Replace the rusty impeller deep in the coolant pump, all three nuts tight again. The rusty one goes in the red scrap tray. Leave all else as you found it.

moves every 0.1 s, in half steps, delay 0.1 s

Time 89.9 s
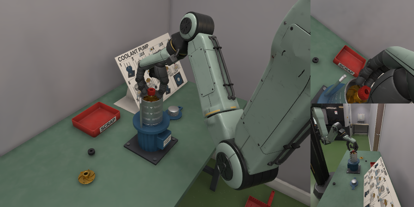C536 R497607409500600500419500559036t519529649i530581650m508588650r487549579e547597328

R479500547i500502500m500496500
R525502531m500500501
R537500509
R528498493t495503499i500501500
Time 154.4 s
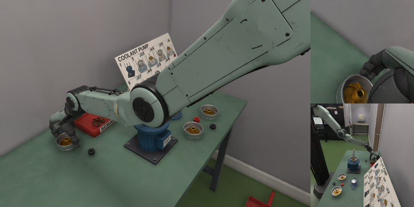C536 R414666415500600500419500558095t520499649i531613650m508614650r487548580e502575352

hold
hold
R500502500t500501500i500497500m500498500
Rt500504500i500494500m500495500
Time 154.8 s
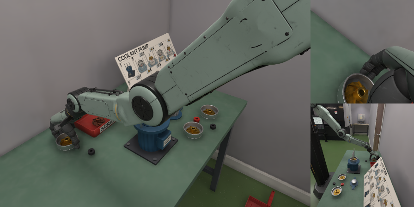C536 R414667415500600500419500558095t520499649i531613650m508614650r487548580e502574352

Ri500494500
R497500500t500504500i500494500m500495500
Rt500504500i500494501m500495500
R500500500i500494501m500495500
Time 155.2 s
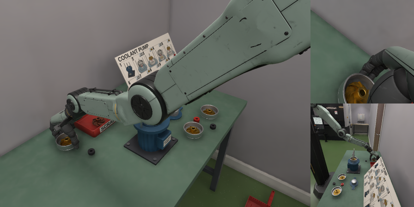C536 R414668415500600500419500558084t520504649i531606650m508608650r487548580e501574352

Rt500504500i500499500m500495500
Rt500499500i500501500m500499500
Rt500508500i500497500m500496499r500500498
Rt500518500i499490500m500491499r500500496
R500494500t501526498i499486499m500487498
R500488500r500500496
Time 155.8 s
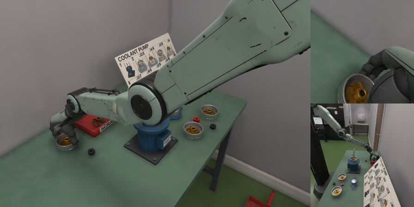C536 R414668415500600500419500558078t520508649i531604650m508604650r487549577e502574352

R500476500t501526498i499486499m500486498r500500497
R500462500r500500497
R500444500r500500497
R501430502r500500497
